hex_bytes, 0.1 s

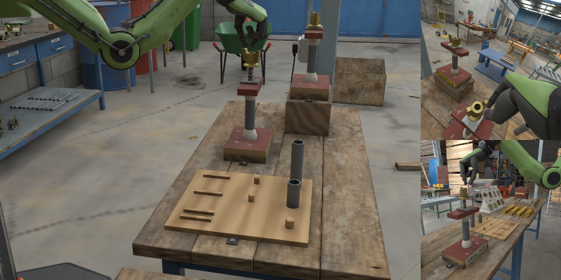R 105 218 1215, 1 97 26, 100 0 -4, 0, tips 15 33 124, 17 53 126, 6 43 74, -10 40 66. Base. Camera 530, -1 38 93, 100 1 0

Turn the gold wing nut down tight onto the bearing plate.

800800800800800800FF980180E800800800800800800800800800800800800800
